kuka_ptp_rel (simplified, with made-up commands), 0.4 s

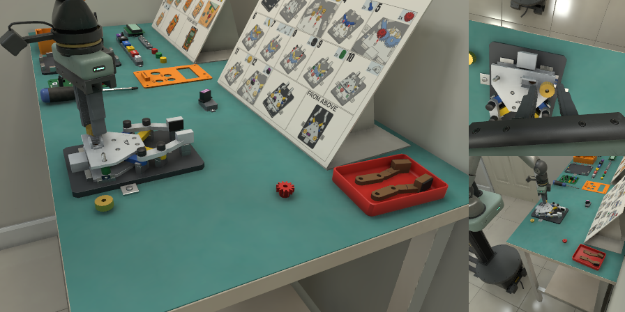R joints -64 34 -47 110 33 50 165, 463 226 61, 0 0 -100, -28 96 0, 31. Torso joints 490. Camera 410 -401 363, 38 77 -52, 90 -43 3

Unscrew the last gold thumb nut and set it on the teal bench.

PTP_REL {A1 -0.02, A2 0.02, A3 0.01, A4 -0.01, A5 0.03, A6 0.00, A7 0.29}
GRIP(0.9)
